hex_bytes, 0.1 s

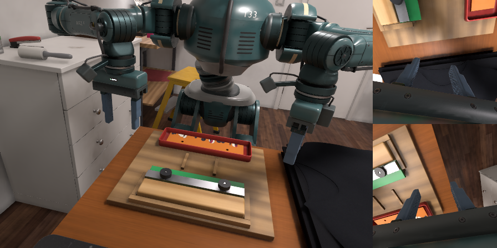R -130 275 521, 1 100 0, -95 1 32, 60. L 252 275 441, 0 100 0, 54 0 84, 60. Base. Camera 400, 4 46 89, 100 -8 0

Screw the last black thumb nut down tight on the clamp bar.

done
